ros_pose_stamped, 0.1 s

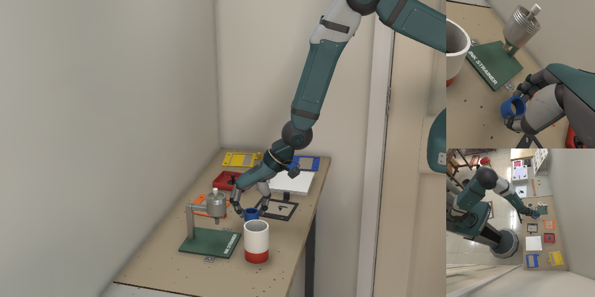R 539 254 48, 0 0 -100, 90 44 0, 32, tips 15 23 124, 24 69 125, 6 70 125. Camera -66 1324 743, 50 -78 -39, -85 -52 -4
pose: {position: {x: 0.5388, y: 0.2536, z: 0.0479}, orientation: {x: 0.528, y: 0.849, z: 0.001, w: 0.000}}
gripper: {position: 0.0319}
thumb: {thumb_x: 0.0153, thumb_y: 0.0227, thumb_z: 0.1238}
index: {index_x: 0.0238, index_y: 0.0695, index_z: 0.1248}
middle: {middle_x: 0.0065, middle_y: 0.0697, middle_z: 0.1253}

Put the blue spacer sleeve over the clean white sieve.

pose: {position: {x: 0.5430, y: 0.2673, z: 0.0938}, orientation: {x: 0.521, y: 0.854, z: 0.001, w: 0.000}}
gripper: {position: 0.0170}
thumb: {thumb_x: 0.0154, thumb_y: 0.0304, thumb_z: 0.1223}
index: {index_x: 0.0233, index_y: 0.0659, index_z: 0.1242}
middle: {middle_x: 0.0064, middle_y: 0.0649, middle_z: 0.1240}
